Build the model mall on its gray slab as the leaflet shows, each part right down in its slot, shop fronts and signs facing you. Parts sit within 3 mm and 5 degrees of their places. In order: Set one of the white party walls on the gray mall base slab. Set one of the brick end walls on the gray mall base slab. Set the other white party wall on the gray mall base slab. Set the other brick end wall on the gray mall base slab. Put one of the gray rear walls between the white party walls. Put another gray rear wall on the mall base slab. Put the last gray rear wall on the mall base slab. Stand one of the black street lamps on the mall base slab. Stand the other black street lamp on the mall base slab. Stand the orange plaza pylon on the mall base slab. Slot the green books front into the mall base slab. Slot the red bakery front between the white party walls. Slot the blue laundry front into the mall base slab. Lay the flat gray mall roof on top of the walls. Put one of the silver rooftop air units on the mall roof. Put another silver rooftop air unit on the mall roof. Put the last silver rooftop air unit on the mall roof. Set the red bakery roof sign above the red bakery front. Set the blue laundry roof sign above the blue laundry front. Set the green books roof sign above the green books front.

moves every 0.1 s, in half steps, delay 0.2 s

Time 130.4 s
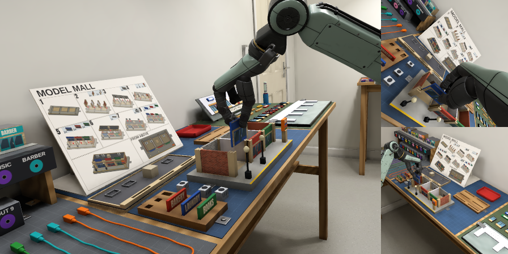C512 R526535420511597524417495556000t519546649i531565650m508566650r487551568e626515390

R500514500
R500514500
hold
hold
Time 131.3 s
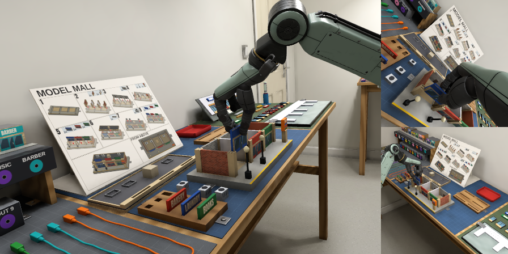C512 R526539420511597524417495556000t519546649i531565650m508566650r487551568e628515390

R501536502
R500542500
R500538500
R500532500
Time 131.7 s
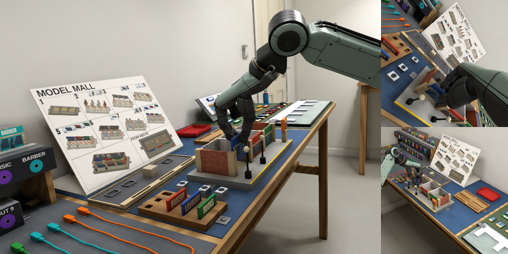C512 R526546420511597524417496556000t519546649i531565650m508566650r487551568e630515390

R500522500
R502514499t501510497i499494498m500496498r500501500
Rt500503499i500498499m500499499
Rt500499500i500501500m500501500r500499500
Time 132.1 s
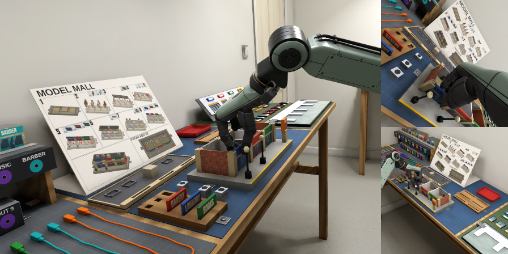C512 R526552420511597524417496556000t519546649i531565650m508566650r487551568e631515390

R500502500r500499500
Rt500499500i499501500m500501500
Rt500499500i500501500m500501500
Rt500497500i500503500m500503500
Rt500495500i500506500m500505500r500499503
Rt501497500m500504500r500499506
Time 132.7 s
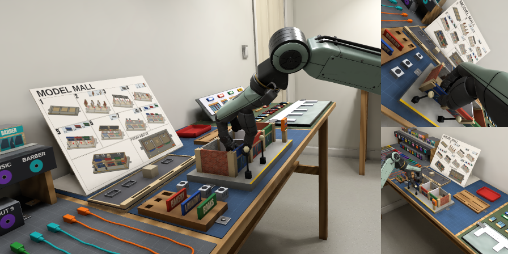C512 R526552420511597524417496556006t519543649i531567650m508568650r487550568e631515390

Ri500503500r500498508
R500496500r500499507
R497482502r500499506
R489466502498500501500t500499500i500501500m500501500
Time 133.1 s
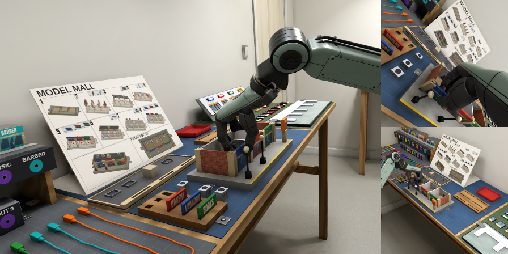C512 R526552420511597524417496556013t520540649i531572650m508572650r487548576e631515390

R470458505497498502500t500496500i500504500m500504500r500500502
R451460508494498502500t500492500i500508500m500508500
R427468512492498503500t500489499i500510499m500510500
R411480513489496505500t500491500i500509500m500509500
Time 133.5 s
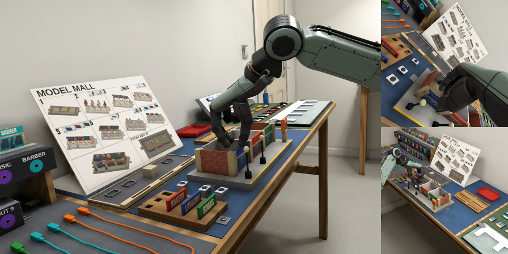C512 R520543421509597521417496555021t519536649i531576650m508576650r487548579e624514391

R404488514489496505500i500505500
R404494514489496505500
R405500516488498508500
R405508516488498508500
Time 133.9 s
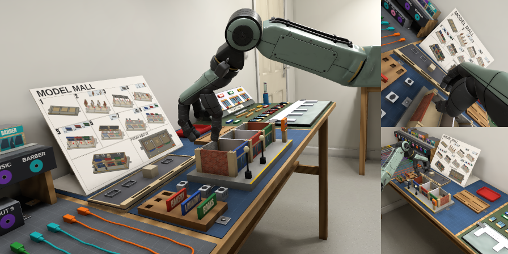C512 R499541424507599513415499553038t519527649i531584650m508585650r487548580e606508394

R405520516490496507500
R409528514490496507500
R419534512490496507500
R433536510492498505500
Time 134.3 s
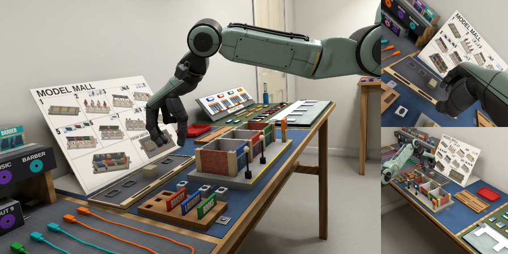C512 R476545427503600504414500551039t519527649i531584650m508585650r487548580e589499399

R455534508494498506500
R475526502
R493516500499500503500
R499504498
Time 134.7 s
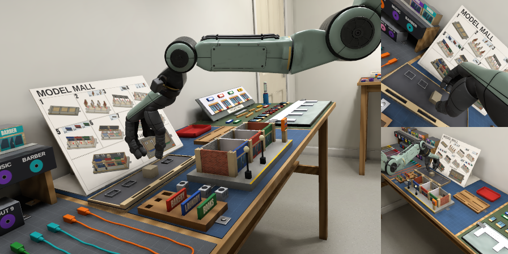C512 R468551428501600500413501550039t519527649i531584650m508585650r487548580e580491402

hold
hold
R500512500
R501522502
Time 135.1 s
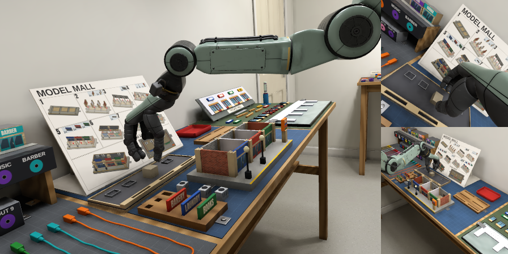C512 R467552428500600500414500550039t519527649i531584650m508585650r487548580e580491402

R501532502
R500536500
R500534500
R500528500
